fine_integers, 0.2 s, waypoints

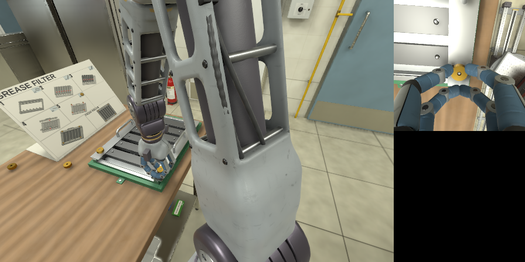R 633 -76 57, 0 0 -100, -89 -45 0, 16, tips 19 -16 145, 18 16 145, -18 5 142, -18 -5 142. Base. Camera 277 126 535, 53 -58 -62, -74 -67 0
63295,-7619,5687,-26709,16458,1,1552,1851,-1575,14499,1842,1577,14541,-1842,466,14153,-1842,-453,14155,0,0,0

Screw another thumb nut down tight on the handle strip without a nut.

63012,-7316,5695,-26675,16616,64,52,1856,1648,12572,1842,-3086,11186,-1842,-2850,11643,-1842,2932,11556,2,-7,-2
